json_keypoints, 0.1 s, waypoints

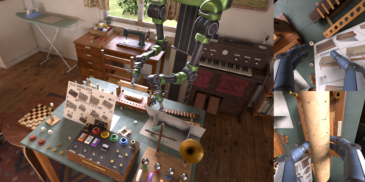R 387 -140 150, 30 14 -94, -86 -39 -33, 45, tips 0 -31 144, 12 31 146, -12 31 146. L 428 161 151, -11 -8 -99, 21 97 -10, 58, tips 0 38 145, 12 -37 147, -12 -37 147. Base. Camera 1255 756 1133, -55 -54 -64, -72 69 3
{"right": {"points": [350.1, -156.6, 263.3, 414.4, -127.2, 161.1, 358.9, -152.7, 139.4], "thumb": [0.0, -30.6, 144.4], "index": [11.5, 31.3, 146.4], "middle": [-11.5, 31.2, 146.4]}, "left": {"points": [440.5, 170.3, 269.5, 436.0, 198.6, 146.6, 419.3, 122.7, 154.5], "thumb": [0.0, 38.0, 145.3], "index": [11.5, -37.2, 146.9], "middle": [-11.5, -37.2, 146.9]}, "base": [0.0, 0.0, 0.000]}

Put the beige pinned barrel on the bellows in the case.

{"right": {"points": [347.7, -156.3, 239.2, 406.6, -129.1, 135.0, 363.1, -149.3, 117.7], "thumb": [0.0, -4.9, 136.0], "index": [11.5, 9.3, 140.4], "middle": [-11.5, 9.2, 140.4]}, "left": {"points": [440.6, 170.2, 269.4, 436.0, 198.2, 146.6, 419.5, 122.9, 154.5], "thumb": [0.0, 37.5, 145.3], "index": [11.5, -36.8, 146.5], "middle": [-11.5, -36.8, 146.5]}, "base": [-0.8, 0.5, -0.001]}
